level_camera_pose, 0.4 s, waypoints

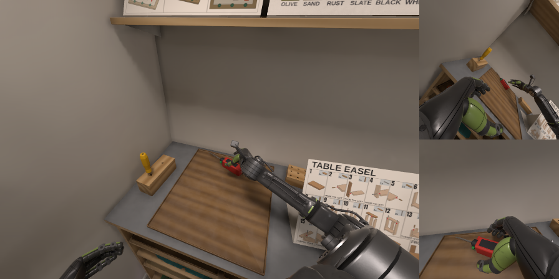R 105 541 586, -52 71 48, 63 -6 78, 66, tips 14 6 125, 21 87 126, 4 87 125, -12 88 122, -28 89 109. L -228 490 150, 94 16 31, 33 -11 -94, 80, tips 15 1 124, 21 -95 125, 4 -95 125, -12 -95 122, -27 -96 106. Base. Head -32 36. Camera 643, 0 59 81, 100 0 0
R526635397448571548563494578066t500500500i500500500m500500500r500500500l500500500 L443622288594516531533489406080t500500500i500500500m500500500r500500500l500500500 B500500500 E500500

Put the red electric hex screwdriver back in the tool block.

R529637400452571551566492575067 L443622288594516531533489406081t499501500i500500499
